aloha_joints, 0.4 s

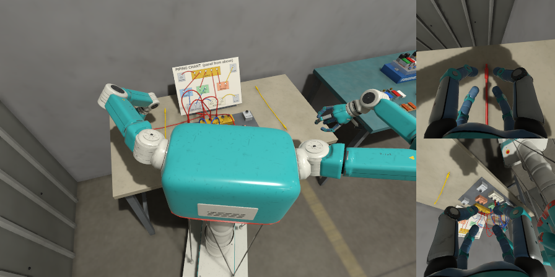R joints 82 126 -81 128 135 -63 -99, 298 -397 339, 23 48 -85, -39 84 37, 40, tips 0 -26 123, 27 0 123, 0 27 123, -27 0 123. L joints 76 61 -113 80 72 -82 -77, 436 554 83, -19 68 -71, 55 67 49, 40, tips 0 27 123, 26 0 123, 0 -27 123, -27 0 123. Torso joints 553. Base. Camera -406 44 1075, 61 4 -79, 8 -100 1
[1.335, 1.068, -1.974, 1.400, 1.258, -1.434, -1.347, 0.32, 0.000, 0.027, 0.123, 0.026, 0.000, 0.123, 0.000, -0.027, 0.123, -0.027, 0.000, 0.123, 1.426, 2.205, -1.407, 2.237, 2.355, -1.095, -1.732, 0.32, 0.000, -0.026, 0.123, 0.027, 0.000, 0.123, 0.000, 0.027, 0.123, -0.027, 0.000, 0.123, 0.553, 0.000, 0.000, 0.000]

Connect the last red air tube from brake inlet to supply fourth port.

[1.311, 1.061, -1.975, 1.371, 1.251, -1.413, -1.357, 0.21, 0.000, 0.022, 0.122, 0.020, 0.000, 0.121, 0.000, -0.020, 0.121, -0.020, 0.000, 0.122, 1.425, 2.203, -1.406, 2.237, 2.355, -1.095, -1.730, 0.32, 0.000, -0.026, 0.123, 0.027, 0.000, 0.123, 0.000, 0.027, 0.123, -0.028, 0.000, 0.123, 0.553, 0.000, 0.000, 0.000]
